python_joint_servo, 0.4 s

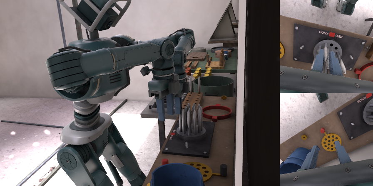R joints 121 59 -108 121 -73 89 -102, 374 -232 200, 1 0 -100, 30 95 0, 44. L joints 99 14 -97 106 -83 83 -90, 368 -11 126, 0 0 -100, 0 100 0, 15. Torso joints 405. Base. Camera 585 -1039 540, -33 90 -30, 94 32 -8
right.servo_j([2.107, 1.021, -1.887, 2.119, -1.269, 1.552, -1.789])
right.gripper.move(0.044)
left.servo_j([1.732, 0.251, -1.689, 1.851, -1.441, 1.456, -1.563])
left.gripper.move(0.015)
torso.move(0.405)
base.move(0.000, 0.000, 0.000)

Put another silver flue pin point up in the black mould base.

right.servo_j([2.105, 1.022, -1.888, 2.121, -1.272, 1.550, -1.788])
left.servo_j([1.768, 0.252, -1.678, 1.848, -1.402, 1.467, -1.569])
torso.move(0.406)
